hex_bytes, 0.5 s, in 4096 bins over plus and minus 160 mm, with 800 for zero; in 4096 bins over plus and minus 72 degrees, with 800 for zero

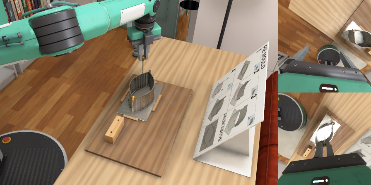R 33 625 870, 0 100 0, 91 0 41, 13. L -26 588 1096, 0 100 0, 6 0 -100, 110. Camera 1637, 2 68 73, 100 -3 0

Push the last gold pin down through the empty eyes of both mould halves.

A59AC2987801808800FFF8027FD801800800800000
